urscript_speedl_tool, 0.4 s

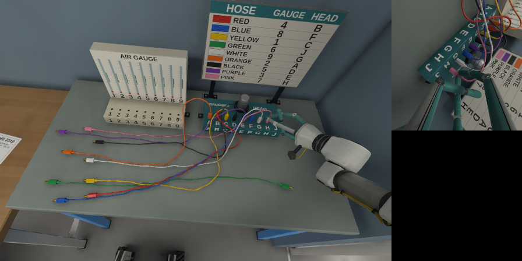R 336 615 452, -38 51 77, -21 -86 47, 38, tips 0 53 154, 7 8 201, -9 9 201. Base. Camera 692, 5 84 54, 100 -6 0

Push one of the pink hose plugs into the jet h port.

speedl(in_tool([0.001, -0.034, 0.013, 0.06, -0.01, -0.02]), a=5)
rq_move(213)
set_thumb([0.000, 0.000, 0.000])
set_index([0.000, 0.000, 0.000])
set_middle([0.000, 0.000, 0.000])
set_base([0.000, 0.000, 0.000])
